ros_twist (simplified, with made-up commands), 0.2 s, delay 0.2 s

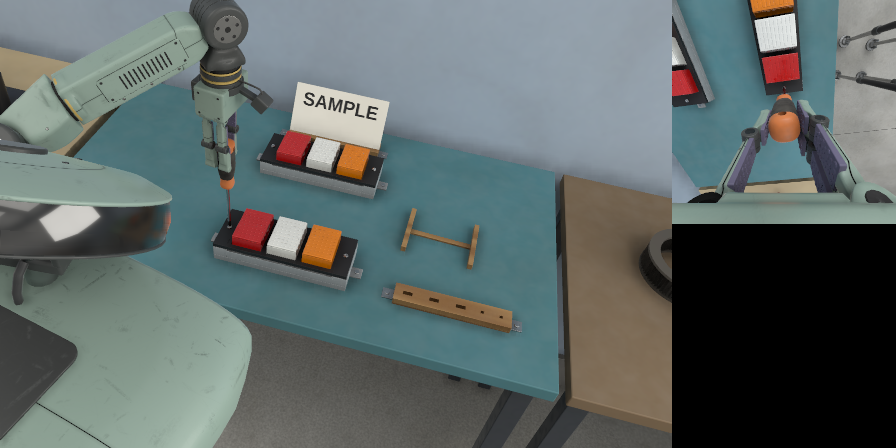R 635 133 223, 0 0 -100, -100 -6 0, 31. Base. Camera -64 -344 894, 67 25 -70, 43 -90 10

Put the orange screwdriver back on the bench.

twist: {linear: {x: 0.134, y: 0.097, z: 0.003}, angular: {x: -0.07, y: 0.00, z: 0.13}}
gripper: {position: 0.000}
cmd_vel: {linear: {x: 0.000, y: 0.000}, angular: {z: 0.00}}
